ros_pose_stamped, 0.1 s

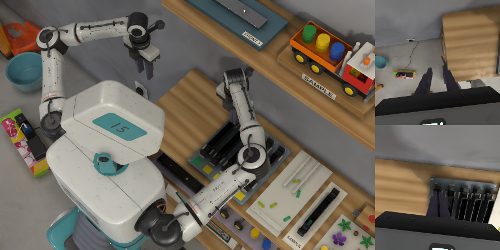R 552 -49 51, 5 -2 -100, -1 -100 2, 4. L 438 281 132, 0 0 -100, 3 -100 0, 35. Base. Camera -254 -656 1734, 35 37 -86, 70 -71 -2
right_pose: {position: {x: 0.5517, y: -0.0491, z: 0.0512}, orientation: {x: 1.000, y: -0.007, z: 0.026, w: 0.011}}
right_gripper: {position: 0.0035}
left_pose: {position: {x: 0.4382, y: 0.2813, z: 0.1321}, orientation: {x: 1.000, y: 0.016, z: 0.000, w: 0.002}}
left_gripper: {position: 0.0345}
base: {forward: 0.0000, left: 0.0000, turn_left: 0.000}

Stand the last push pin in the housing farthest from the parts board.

right_pose: {position: {x: 0.5496, y: -0.0491, z: 0.0512}, orientation: {x: 1.000, y: -0.008, z: 0.027, w: 0.011}}
right_gripper: {position: 0.0055}
